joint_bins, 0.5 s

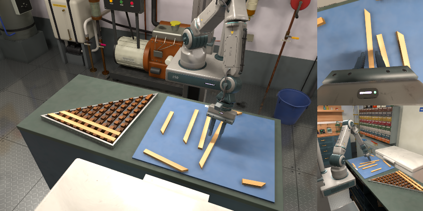R joints -43 37 -14 115 -34 13 -106, 541 225 56, 40 -7 -91, -16 -99 0, 30. Torso joints 514. Base. Camera 1286 243 791, -73 -27 -63, -35 94 0

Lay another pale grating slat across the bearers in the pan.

123 139 122 127 126 118 134 69 128 128 128 128
